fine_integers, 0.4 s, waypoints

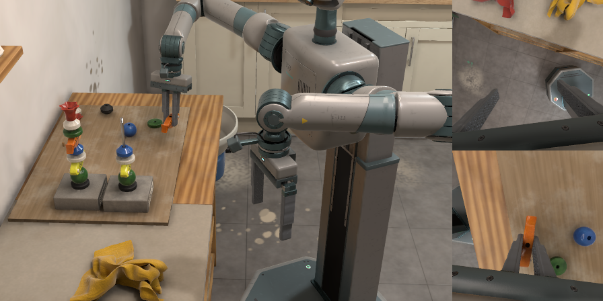R 405 -358 945, 10 10 -99, 73 -68 0, 20. L 443 477 1149, 0 0 -100, 0 -100 0, 128. Base. Camera 968 1493 2018, -33 -79 -52, -92 38 0
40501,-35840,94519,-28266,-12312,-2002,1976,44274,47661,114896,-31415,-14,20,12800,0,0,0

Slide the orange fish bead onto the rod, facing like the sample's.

48128,-26361,105174,-27383,-13962,-1949,0,44374,47757,114814,-31421,-14,20,12800,3,6,2
